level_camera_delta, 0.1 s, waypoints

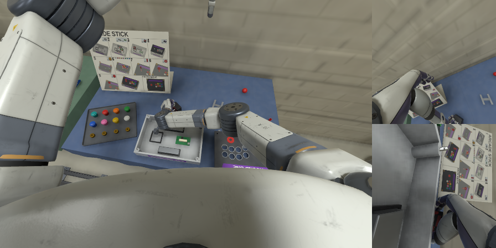R -70 696 478, 56 69 45, -63 0 78, 54, tips 15 10 125, 24 79 126, 6 79 126, -10 40 66, -21 39 60. L 65 186 509, 0 100 0, 5 0 -100, 96, tips 15 12 123, 21 -106 124, 4 -106 125, -13 -107 122, -28 -104 102. Base. Head -3 62. Camera 728, 0 88 47, 100 0 0

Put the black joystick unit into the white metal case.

R500499500500500500483t501523496i500491499m500491497r500500496l501500497 L500500500 B500500500 E499500
